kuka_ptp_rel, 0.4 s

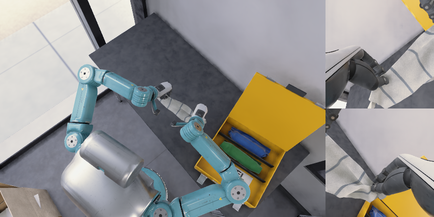R joints 106 39 -69 118 61 -91 65, 521 -114 332, 20 3 -98, 97 16 20, 0, tips 16 38 126, 21 51 126, 6 52 126. L joints 118 32 -84 116 65 -87 78, 516 72 330, 19 -2 -98, -97 11 -19, 0, tips 16 -35 124, 21 -50 126, 7 -47 125. Torso joints 265. Base. Camera 138 -251 1339, 28 27 -92, 62 -79 -4

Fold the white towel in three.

; hold
